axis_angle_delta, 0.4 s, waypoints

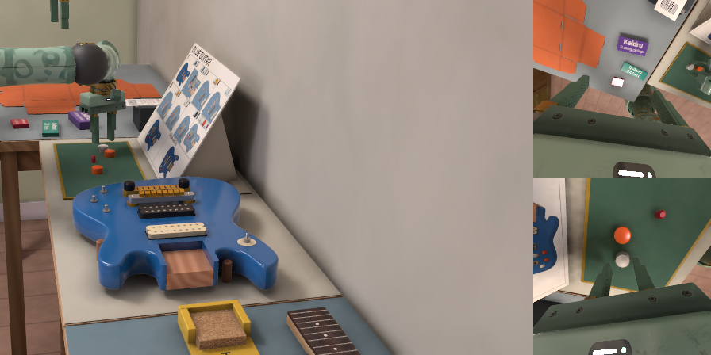R 522 7 39, 0 0 -100, -95 -32 0, 37. L 490 320 292, 0 0 -100, 0 -100 0, 110. Base. Camera -8 -1820 627, 46 82 -34, 88 -47 7

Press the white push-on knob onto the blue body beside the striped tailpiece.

right position: -0.1 -0.1 -0.8; rotation: 0.72 -0.57 -0.40 0.1
left position: 0.0 0.0 0.0
base: 0.0 0.0 0.0
